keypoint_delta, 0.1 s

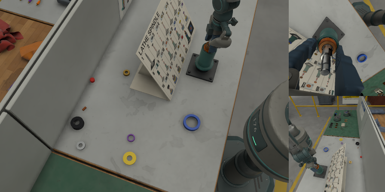R 310 926 718, 2 99 -12, 8 -12 -99, 56. Base. Camera 1116, 0 89 46, 100 -1 0

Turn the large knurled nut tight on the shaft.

R505500501480501494548501516 B500500500
